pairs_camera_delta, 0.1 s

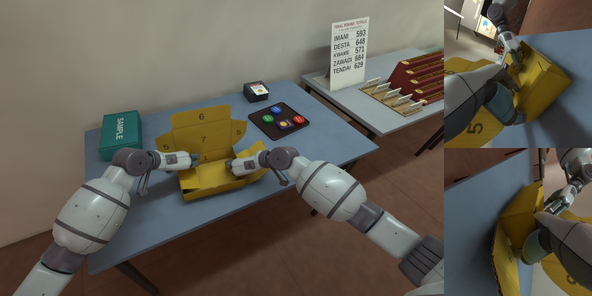R 62 71 929, -20 -4 98, -96 22 -19, 0, tips 18 48 152, 25 65 153, 6 65 153. L -156 73 861, -1 19 98, -96 26 -6, 56, tips 21 -21 153, 28 -99 153, 6 -95 154. Base. Head -10 47. Camera 751, 0 -68 -73

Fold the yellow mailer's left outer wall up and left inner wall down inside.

R: position x=+1 y=+4 z=+5 rotation rx=-0.8 ry=+0.2 rz=-0.1 thumb thumb_x=+8 thumb_y=+35 thumb_z=-16 index index_x=+4 index_y=-20 index_z=-10 middle middle_x=+0 middle_y=-11 middle_z=-5 | L: position x=-4 y=+7 z=+17 rotation rx=-1.0 ry=-2.1 rz=+1.1 grip=-16 thumb thumb_x=+0 thumb_y=-3 thumb_z=+0 index index_x=+2 index_y=+5 index_z=+1 middle middle_x=+0 middle_y=+0 middle_z=+0 | base forward=+0 left=+0 turn_left=+0.0
